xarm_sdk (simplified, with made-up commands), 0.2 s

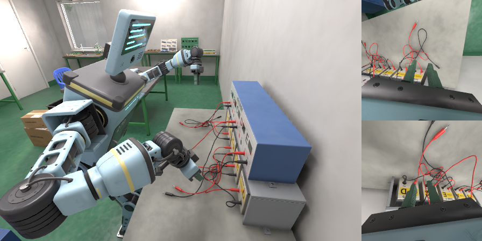R 516 -295 959, 42 30 -86, -59 81 0, 28. L 474 423 1070, 5 -34 -94, 38 88 -30, 28. Base. Camera 529 -728 1444, -13 85 -51, 99 14 -3
right.set_servo_cartesian([516.4, -295.4, 958.9, -179.8, 31.1, -144.1])
right.set_gripper_position(214)
left.set_servo_cartesian([473.9, 423.3, 1069.7, -162.5, 9.7, 159.8])
left.set_gripper_position(214)
base.move(0.0, 0.0, 0.0)

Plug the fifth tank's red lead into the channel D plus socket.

right.set_servo_cartesian([500.6, -284.7, 951.9, -179.8, 31.1, -125.6])
left.set_servo_cartesian([474.8, 423.2, 1069.7, -162.5, 9.7, 159.8])
base.move(0.2, 0.0, 0.0)
